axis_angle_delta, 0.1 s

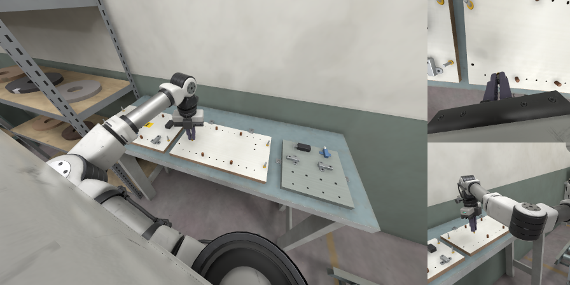R 594 334 67, 0 -1 -100, 48 -88 1, 6. Base. Head 28 46. Camera 241 38 493, 62 33 -72, 47 -88 0

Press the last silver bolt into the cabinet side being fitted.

position: -0.8 4.4 -0.2; rotation: 1.00 -0.02 0.09 0.3; gripper: 0.0
base: 0.0 0.0 0.0
